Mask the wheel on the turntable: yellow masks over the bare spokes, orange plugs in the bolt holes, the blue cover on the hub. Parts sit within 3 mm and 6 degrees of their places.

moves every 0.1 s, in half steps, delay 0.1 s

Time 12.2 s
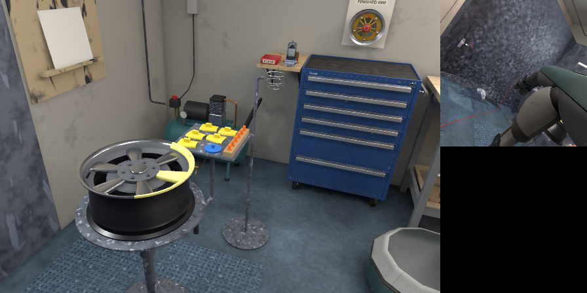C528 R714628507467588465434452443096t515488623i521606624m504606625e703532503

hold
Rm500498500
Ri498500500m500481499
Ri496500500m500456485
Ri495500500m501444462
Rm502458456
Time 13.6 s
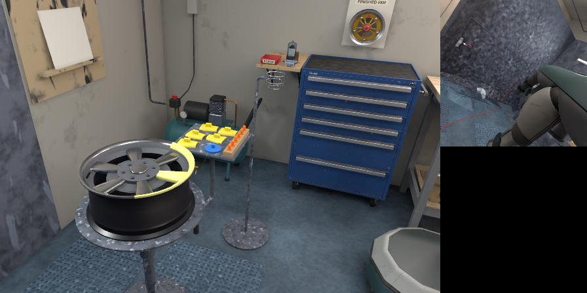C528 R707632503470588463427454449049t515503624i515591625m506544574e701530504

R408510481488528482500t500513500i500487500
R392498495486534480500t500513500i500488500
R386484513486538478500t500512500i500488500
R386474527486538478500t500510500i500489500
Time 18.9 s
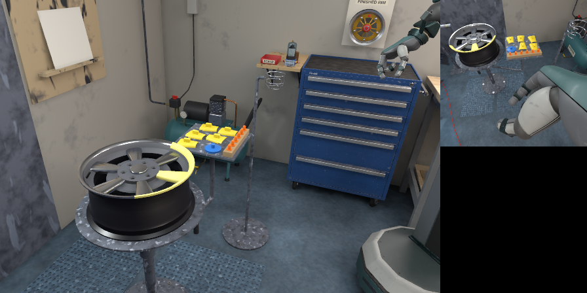C528 R645567509482574435427534559016t515525624i515569625m506544574e703437535

B506500554
B505500546
B504500538
R500500502 B503500529
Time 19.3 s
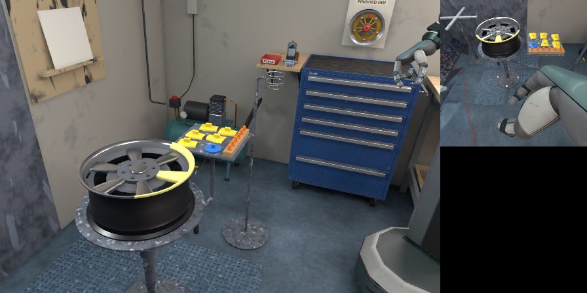C528 R650567494490574434420534549016t515525624i515569625m506544574e704437526

B502500519
B501500509
R500500502 B502500502
B506500499
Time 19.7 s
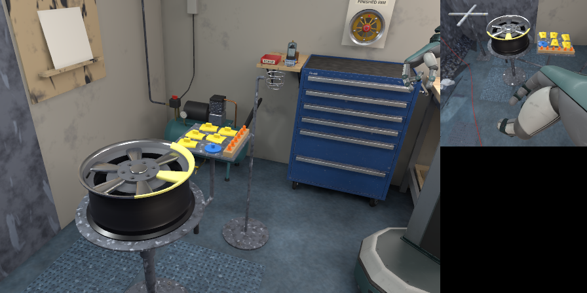C528 R652567488493574433417533546016t515525624i515569625m506544574e704437523

B513500499
B520500499
B526500499
B531500498
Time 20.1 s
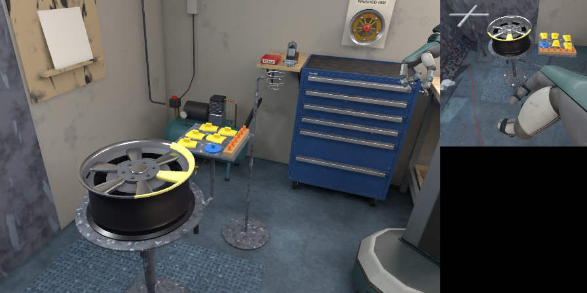C528 R645567484493574433417533546016t515525624i515569625m506544574e698437519

B537500498
B543500498
B548500498
B552500498
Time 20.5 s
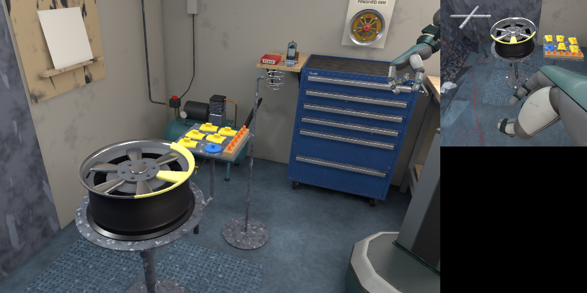C528 R633567477493574433418533546016t515525624i515569625m506544574e683437510

B557500498
B561500498
B565500498
B568500499
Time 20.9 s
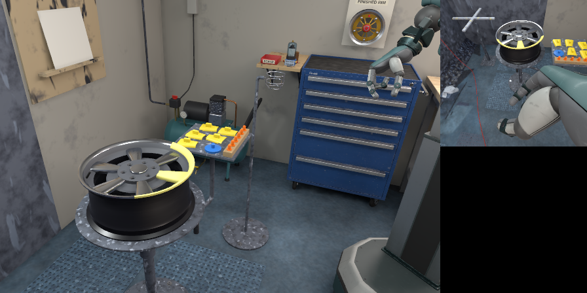C528 R612567464493574433418533546016t515525624i515569625m506544574e661437497

B570500499
B572500498
B573500498
B575500498
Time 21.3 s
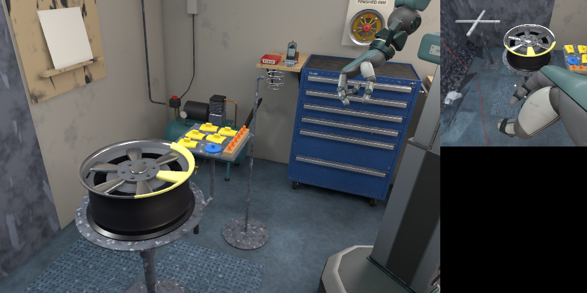C528 R586567449492574433418533547016t515525624i515569625m506544574e635437481

B575500498
B575500498
B575500498
B574500498
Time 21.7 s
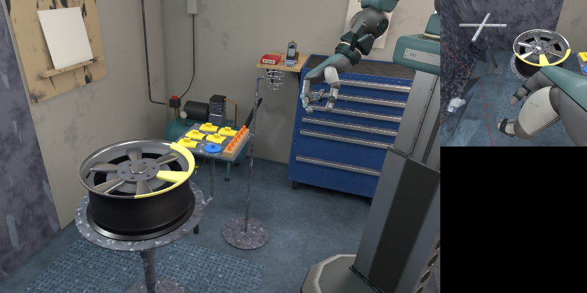C528 R558568432492574434418533547016t515525624i515569625m506544574e608437464

B572500498
B569500498
B567500498
B564500498
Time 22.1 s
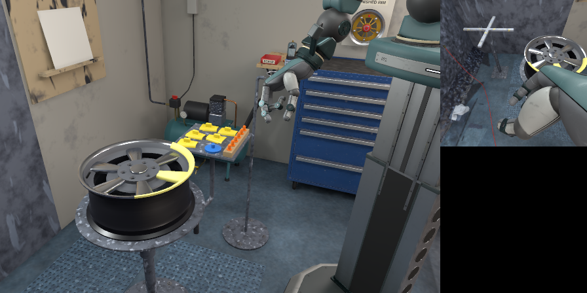C528 R532568417492574434419533547016t515525624i515569625m506544574e582437449

B561500499
B556500499
B551500499
B547500499
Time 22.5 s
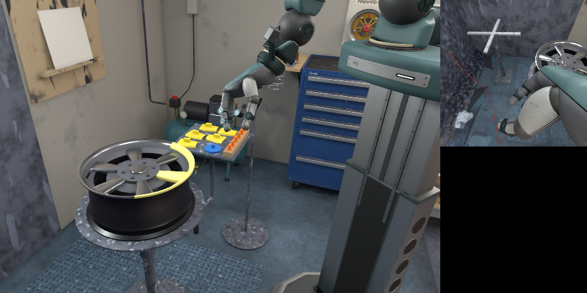C528 R510568404492574434419533548016t515525624i515569625m506544574e562437436

B542500499
B536500499
B531500499
B525500499
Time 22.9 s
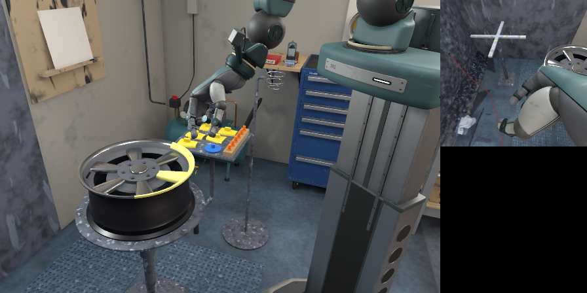C528 R495568395491574434419534548016t515525624i515569625m506544574e548437428

B519500499
B512500500
hold
B501500498
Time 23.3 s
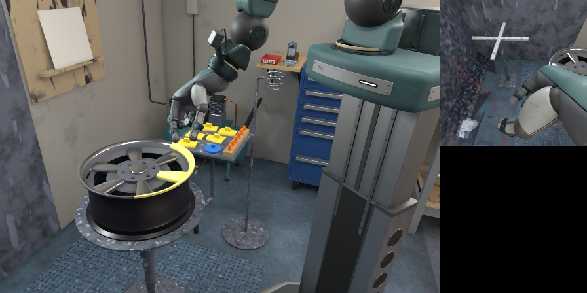C528 R489568392491574434419533548016t515525624i515569625m506544574e543437425

B501500490
B502500479
B502500468
B502500458
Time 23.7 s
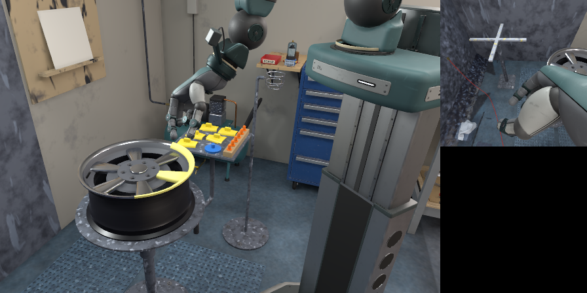C528 R485568398487574434422533553016t515525624i515569625m506544574e541437428

R500500502 B503500449
B504500441
R498500502 B504500434
B504500427
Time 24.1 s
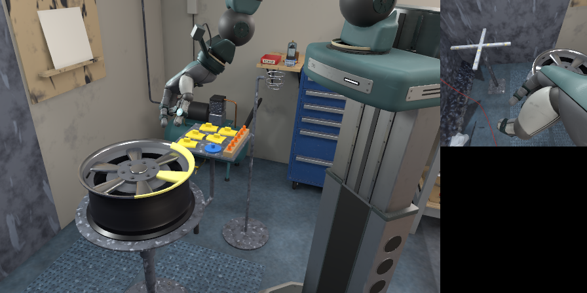C528 R478568414478574437430533563016t515525624i515569625m506544574e536437438

B504499423
B505499420
B505499419
B505499418
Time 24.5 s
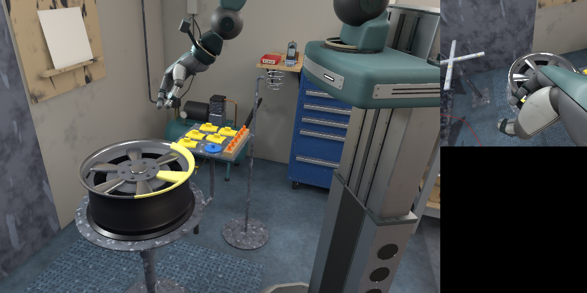C528 R471567442464574443446533578016t515525624i515569625m506544574e533437452

R500500502 B505499418
B505499421
B505500425
B504500430
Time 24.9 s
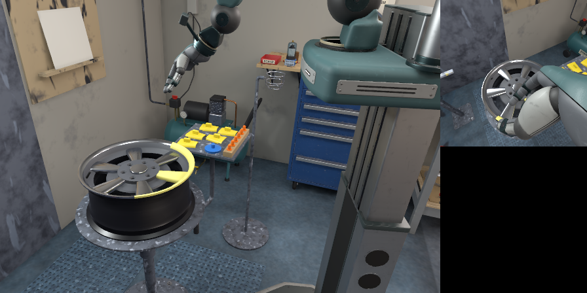C528 R471568475451574455469533589016t515525624i515569625m506544574e533437466

B504500436
B503500444
B503500452
R500500498 B502500461
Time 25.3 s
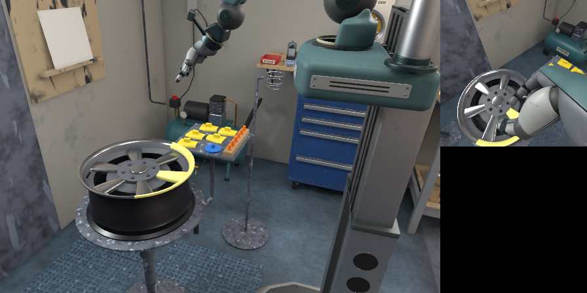C528 R475568494444574463483533593016t515525624i515569625m506544574e535437476

B502500471
B501500481
hold
R500500498
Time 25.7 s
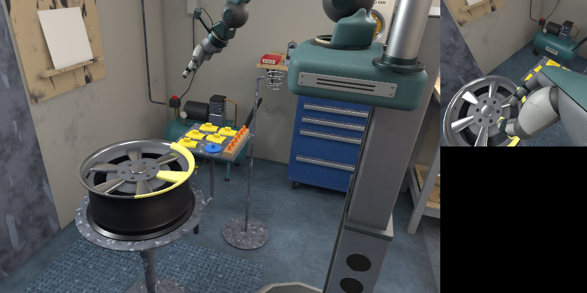C528 R478568503442574467490533594016t515525624i515569625m506544574e536437480

hold
hold
hold
hold
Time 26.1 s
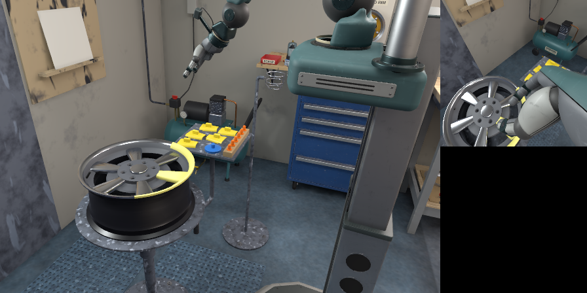C528 R478568503442574467490533594016t515525624i515569625m506544574e536437480

R500502500
R500508500e500508500
R500518500e502518500
R500528500e502528498
R500536500e502536500
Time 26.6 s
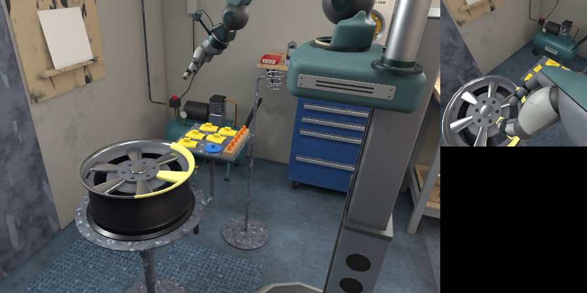C528 R478570503442574467490533594016t515525624i515569625m506544574e536440480

R500546500e496544502
R500554500e491550505
R500552500e494550503
R500548500e498546502
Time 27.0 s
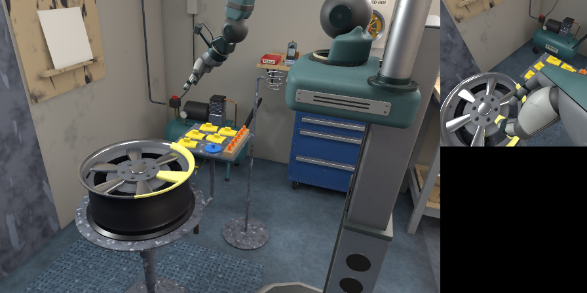C528 R478582503442574467490533594016t515525624i515569625m506544574e535451481

R500544500e500544500
R500542500e500544500
R500540500e502540498
R500540500e502540500
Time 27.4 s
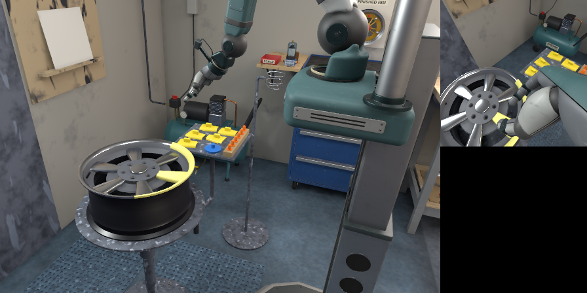C528 R477590503442574467490533594016t515525624i515569625m506544574e535460481

R502540500e502540500
R500542500e500542500
R500542500e502542500
R500542500e502542500
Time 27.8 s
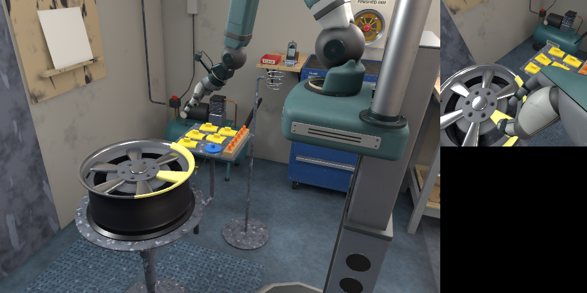C528 R478599503442574467490533594016t515525624i515569625m506544574e535469481

R500542500e500542500
R500544500e498544502
R500542502e500542500
R500540502e502542500
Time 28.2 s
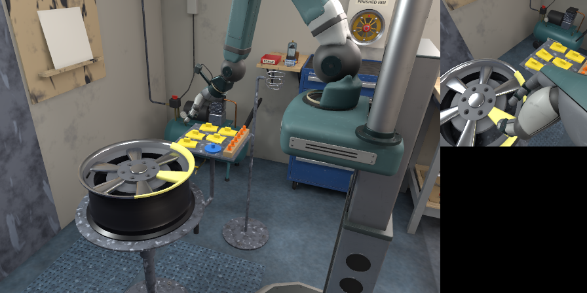C528 R478609503442574467490533594016t515525624i515569625m506544574e535478481

R500542500e500542500
R500542500e500542500
R500542500e500542500
R500540500e502540500
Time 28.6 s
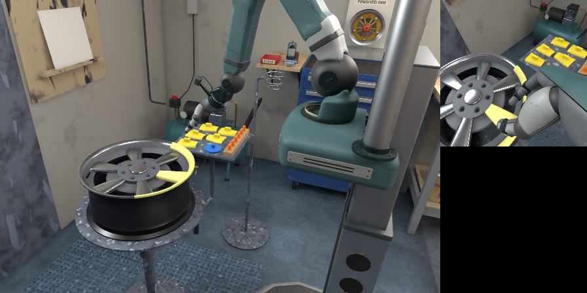C528 R477617503442574467490533594016t515525624i515569625m506544574e535487481

R502538500e502540498
R500532500e509536495
R500524500e511528493
R500514500e506516497
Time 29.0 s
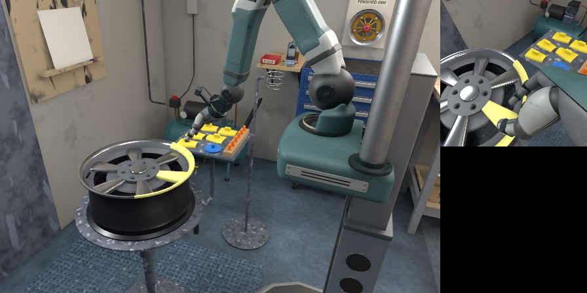C528 R477625503442574467490533594016t515525624i515569625m506544574e536494480

hold
hold
R500514514502502500500
R498528530504502500500
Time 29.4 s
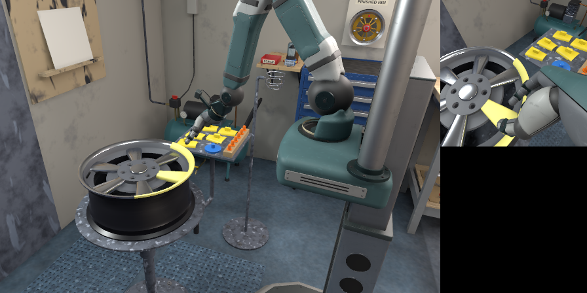C528 R477626503442574467490533594016t515525624i515569625m506544574e536496481

R496542550508502501500
R496552564514500500500
R498562570518496500500
R498568570518496500500
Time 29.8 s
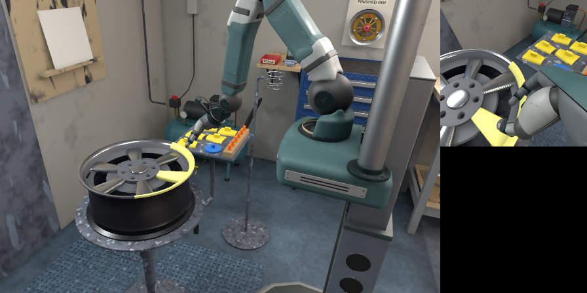C528 R476635514441576473490526596016t515525624i515569625m506544574e528506491

R498568552514496500500
R500562532510498499500
R502550516
R503538506
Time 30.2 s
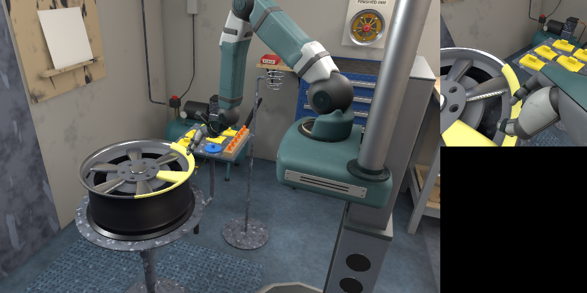C528 R476650524442579478487517598016t515525624i515569625m506544574e521518500

R504520502
R504510498
R503508494i498504501
R505508491498498498500i498506502
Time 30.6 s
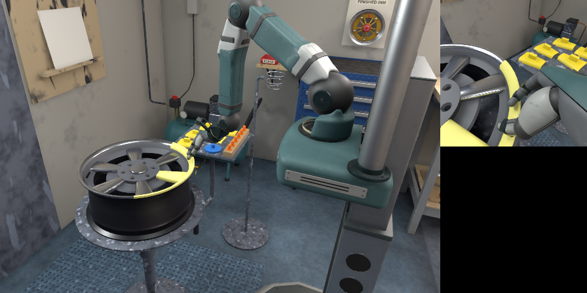C528 R476652524442579479487516598014t515525624i517565624m506544574e520520501

R508508483
R511508475498498498500i497508502
R514508469498496498500
R514510465498496498500i496508501
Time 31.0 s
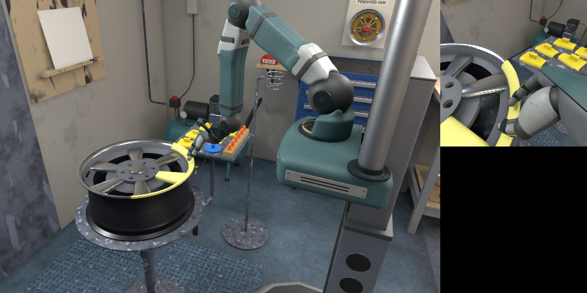C528 R477652520442579479485515598015t515525624i516567626m506544574e520520500

R512510467496496498500
R510510469496496498500i496508500
R507510477
R504510482496498498500i496508500
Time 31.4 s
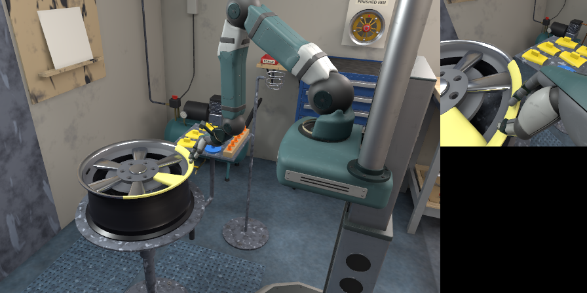C528 R479652515442578477483515597015t515525624i516567625m506544574e519520498

R503506488i496509501
R503502494i496510501
R502490496
R502480498i497509501
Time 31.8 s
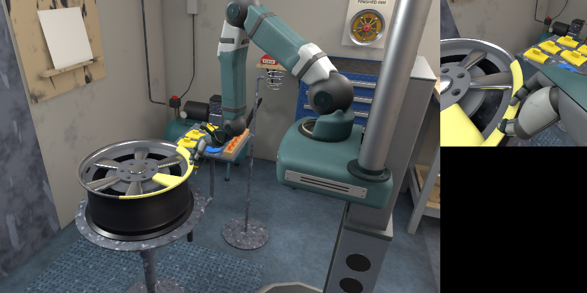C528 R479651514443579477482516597017t515525624i514569625m506544574e519519497

R500482498i499503501
R500492498i501495500
Ri502493499
hold
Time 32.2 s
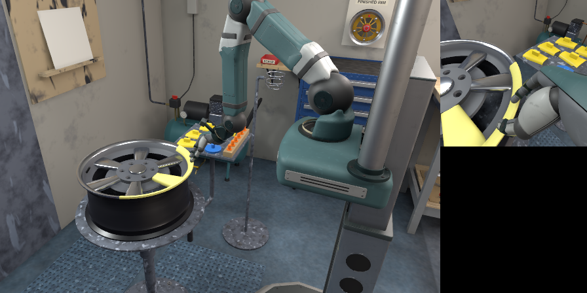C528 R480649514443579476482517597019t515525624i514574626m506543574e520516496

R500498500i501496499
R501484508500502500500t500508498i501491498m500500499
R503472523502504500500t500501500i500497500m500500501
R508470547502508500500t501512497i501489498m500500499
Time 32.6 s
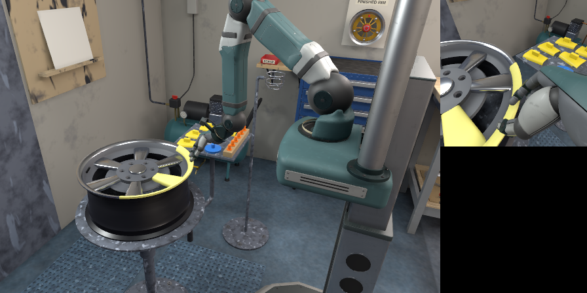C528 R480646515443579477483517597012t515528624i516566624m506543574e523514496

R513478574504512498500t500498501i500503501m500500501
R516488599506516499500i499503501
R521498613506518501500t499494501
R522506619506520501500
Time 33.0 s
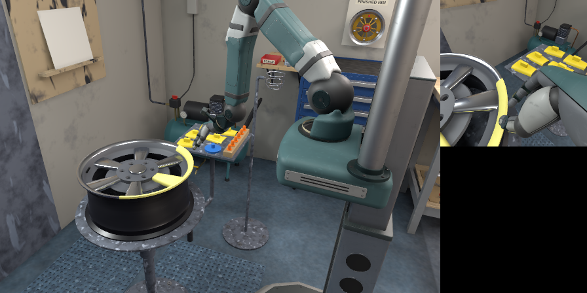C528 R483642535441580486494513599013t515528624i515567625m506543575e529512502

R524510624506518499500
R523512626508516499500t500499500
R526514624508516499500
R526516624506516499500
